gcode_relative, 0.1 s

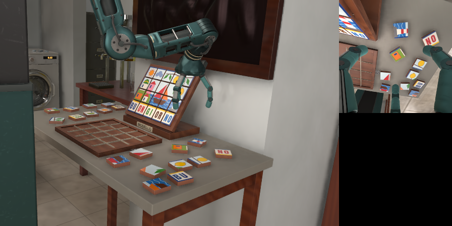R 438 -15 961, 0 0 -100, -11 -99 0, 123, tips 0 -70 153, 60 35 153, -60 35 153. Base. Camera -206 -912 1195, 52 82 -24, 85 -52 6

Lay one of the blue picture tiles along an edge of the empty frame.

G91 G1 X4.9 Y-10.1 Z-15.4 A-0.2 B-0.1 C-3.2 S107.2
M100 (thumb) 0.0 1.7 0.1
M100 (index) -2.4 -1.4 0.0
M100 (middle) 2.4 -1.4 0.0
